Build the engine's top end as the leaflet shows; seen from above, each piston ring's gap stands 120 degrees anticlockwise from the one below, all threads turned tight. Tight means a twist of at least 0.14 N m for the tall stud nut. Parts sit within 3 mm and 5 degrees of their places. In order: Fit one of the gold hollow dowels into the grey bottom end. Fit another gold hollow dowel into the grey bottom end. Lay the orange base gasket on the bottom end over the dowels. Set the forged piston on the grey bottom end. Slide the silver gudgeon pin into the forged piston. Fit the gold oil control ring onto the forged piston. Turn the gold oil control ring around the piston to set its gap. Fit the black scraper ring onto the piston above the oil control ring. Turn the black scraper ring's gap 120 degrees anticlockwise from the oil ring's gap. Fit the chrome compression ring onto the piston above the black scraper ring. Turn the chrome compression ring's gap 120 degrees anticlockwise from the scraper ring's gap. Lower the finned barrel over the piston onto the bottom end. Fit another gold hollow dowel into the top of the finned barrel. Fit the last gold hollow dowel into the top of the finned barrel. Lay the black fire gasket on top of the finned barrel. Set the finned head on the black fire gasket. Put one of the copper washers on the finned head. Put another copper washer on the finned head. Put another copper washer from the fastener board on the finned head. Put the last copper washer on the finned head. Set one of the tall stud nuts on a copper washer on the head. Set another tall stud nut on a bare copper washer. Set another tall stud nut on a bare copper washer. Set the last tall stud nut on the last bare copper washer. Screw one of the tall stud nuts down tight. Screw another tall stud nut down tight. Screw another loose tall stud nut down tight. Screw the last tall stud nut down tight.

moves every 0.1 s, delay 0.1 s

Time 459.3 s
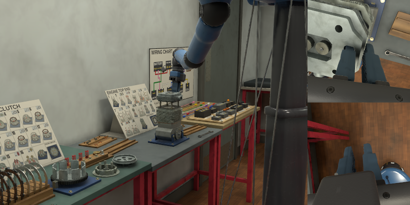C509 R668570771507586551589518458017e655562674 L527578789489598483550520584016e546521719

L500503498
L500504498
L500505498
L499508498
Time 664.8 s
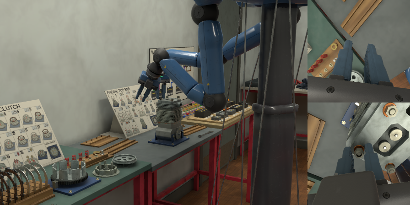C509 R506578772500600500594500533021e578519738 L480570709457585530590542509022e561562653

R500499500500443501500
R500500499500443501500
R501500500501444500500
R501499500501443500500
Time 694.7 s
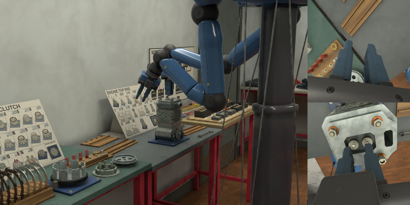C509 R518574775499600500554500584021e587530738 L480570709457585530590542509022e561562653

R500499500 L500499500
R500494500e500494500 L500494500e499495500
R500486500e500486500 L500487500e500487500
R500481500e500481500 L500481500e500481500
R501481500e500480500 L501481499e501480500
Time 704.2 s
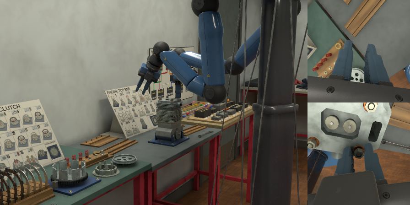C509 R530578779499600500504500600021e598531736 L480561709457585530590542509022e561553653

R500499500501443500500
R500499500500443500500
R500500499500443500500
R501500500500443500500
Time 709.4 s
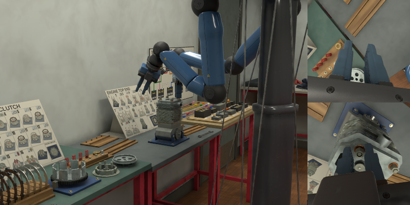C509 R530579779500600500526500403021e597531737 L480561709457585530590542509022e561553653

R500500500500443500500
R500500500500443500500
R500499500500443500500
R501500500500443500500
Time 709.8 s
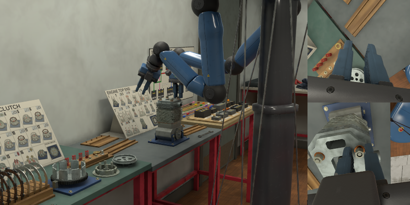C509 R530579779500600500591500458021e597531736 L480561709457585530590542509022e561553653

R501500500500443500500
R500500500500444500500
R500499500500444500500
R500499500500443500500
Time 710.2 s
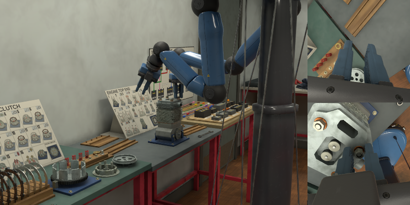C509 R530579779500600500591500542021e598531736 L480561709457585530590542509022e561553653

R500500500501443500500
R500500500501443500500
R500500499500444499500
R500500499500444499500
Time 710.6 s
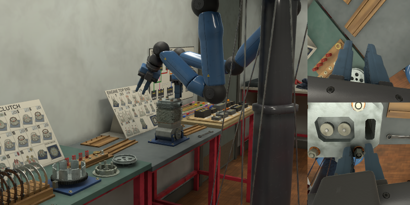C509 R530579779499600501525500597021e598531736 L480561709457585530590542509022e561553653

R500500500500443500500
R500499500500443500500
R500499500500443500500
R500500500500443500500
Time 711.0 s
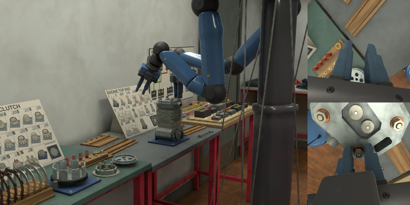C509 R530579779500600500443500582021e597531736 L480561709457585530590542509022e561553653

R501500500500444500500
R500499500501444500500
R500500500501443500500
R500500500500447500479
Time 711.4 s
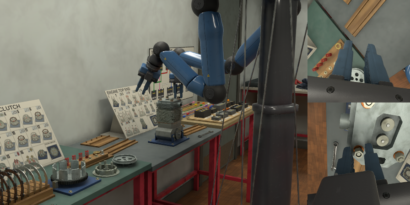C509 R530578779500600500400500509021e597531736 L480561709457585530590542509022e561553653

R501500500500467500500
R500500500500489500500
hold
hold
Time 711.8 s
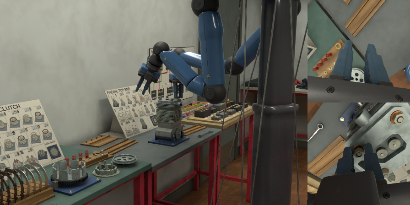C509 R530579779500600500409500459013e598531736 L480561709457585530590542509022e561553653

hold
R500499500500504500500
R500499500500524500500
R500499500500546500500
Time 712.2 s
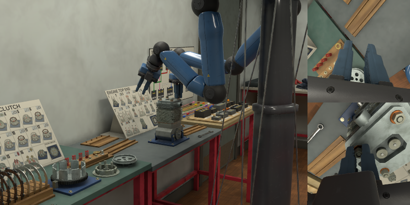C509 R530579779500600500409500460012e598531736 L480561709457585530590542509022e561553653

R500499500500555500500
R500499499500556500500
R500499499500557501500
R499499500500557501500
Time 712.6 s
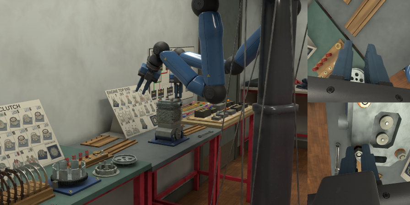C509 R530579779500600500407500537012e597531736 L480561709457585530590542509022e561553653

R499499500500557500500
R499499500500557500500
R499499500500556500500
R499499500500556501500
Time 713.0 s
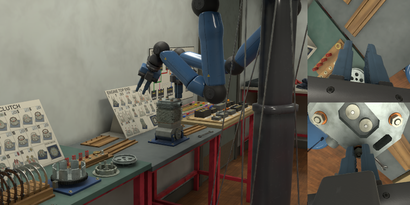C509 R531579779500600500469500595012e597531736 L481561709457585530590542509022e561553653

R499499500500557501500
R499499500500557501500
R499499500500556501500
R499499500500557501500
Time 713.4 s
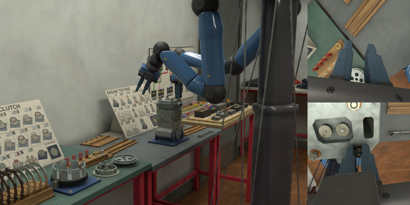C509 R531579779500600500552500585012e598531736 L480561709457585530590542509022e561553653

R499499501500557501500
R499499501500557500500
R499499501500557501500
R499498501500556501500
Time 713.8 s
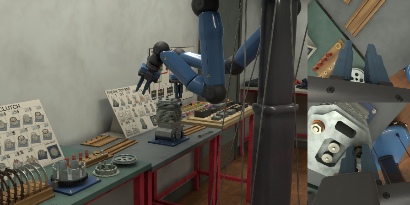C509 R530579778500600500599500514012e597531736 L480561709457585530590542509022e561553653

R500498501500557501500
R500498501500557500500
R500498501500557500500
R500498501501557500500
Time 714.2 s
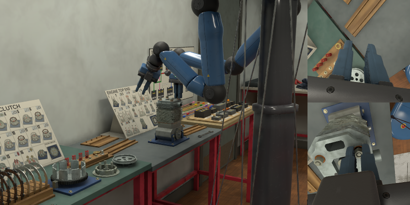C509 R530579778500600500575500434012e597531736 L480561709457585530590542509022e561553653

R500498500501557500500
R500498500501553501500
R500498500500532501500
R500498500500511500500
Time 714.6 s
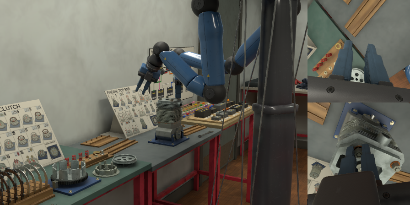C509 R530579779500600500499500400012e598531736 L480561709457585530590542509022e561553653

hold
hold
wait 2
R500498500500499500510
R500498500500500500509
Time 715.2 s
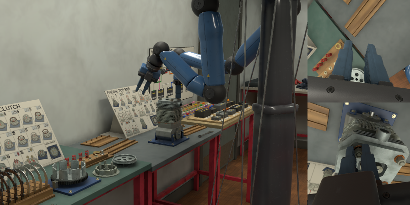C509 R530579779500600500490500401012e597531736 L480561709457585530590542509022e561553653

hold
hold
R501501500500486500500
R501502500500463500500
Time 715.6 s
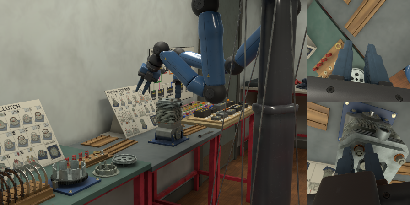C509 R530578779500600500493500400021e597531737 L480561709457585530590542509022e561553653

R500501500500449500500
R500500499500444500500
R500500499501443500500
R501500499501443500500
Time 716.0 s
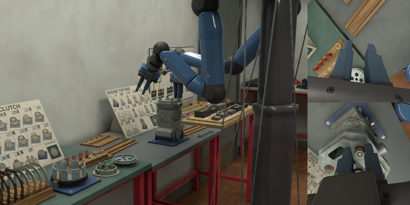C509 R530579779500600500564500423021e597531737 L480561709457585530590542509022e561553653

R501500500500443499500
R500500500500443499500
R500499500500444500500
R500499500500444500500
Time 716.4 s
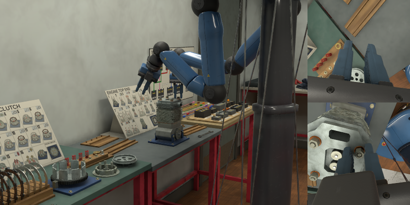C509 R530579779500600501600500500021e597531736 L480561709457585530590542509022e561553653

R500500500500443500500
R500500500500443499500
R500500500500443499500
R500499500500443500500
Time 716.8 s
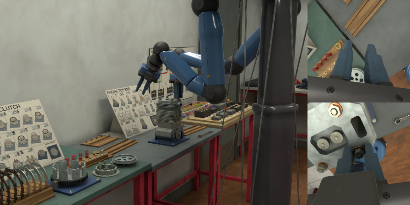C509 R530579779500600500564500577021e597531736 L480561709457585530590542509022e561553653

R500499500500443500500
R501500500500444500500
R500500500500443500500
R500500500500443500500
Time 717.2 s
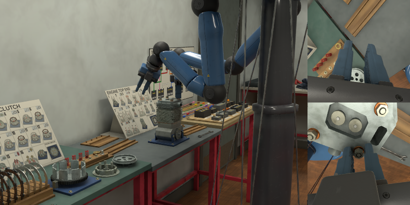C509 R530579779500600500493500600021e597531736 L480561709457585530590542509022e561553653

R500499499501443500500
R500500499501444500500
R500500500500444500500
R500499500500443499500
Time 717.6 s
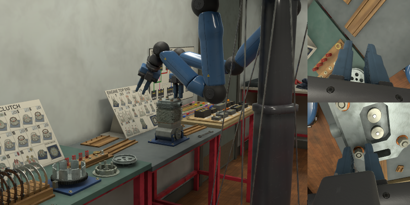C509 R530579779500600501413499550021e598531736 L480561709457585530590542509022e561553653

R500499500500443500500
R500500500500443500500
R501500500500456500479
R500500500500480500500
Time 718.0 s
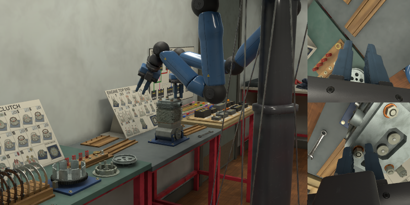C509 R530579779500600500405500468021e597531736 L480561709457585530590542509022e561553653

R500500500
R500499500500500500500
hold
hold
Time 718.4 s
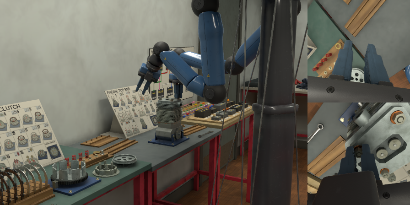C509 R530579779500600500409500459012e597531736 L480561709457585530590542509022e561553653

R500500500500513500500
R500500500500536500500
R500500499500551500500
R500500499500556500500
